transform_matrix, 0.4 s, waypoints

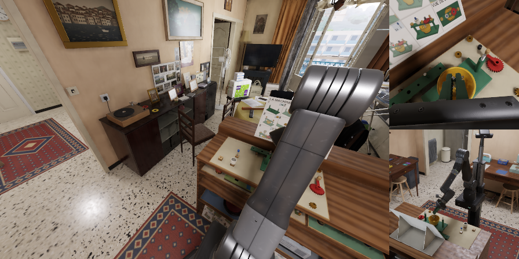R 632 -88 158, 56 -39 -73, -58 -82 -1, 6. Base. Camera -95 49 687, 68 47 -57, 57 -82 0
matrix: 0.595 -0.577 0.559 0.632 -0.425 -0.816 -0.391 -0.088 0.682 -0.005 -0.731 0.158; gripper: 0.006
base: 0.000 0.000 0.000

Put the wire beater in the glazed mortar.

matrix: 0.594 -0.578 0.560 0.634 -0.422 -0.816 -0.394 -0.092 0.685 -0.003 -0.728 0.137; gripper: 0.000
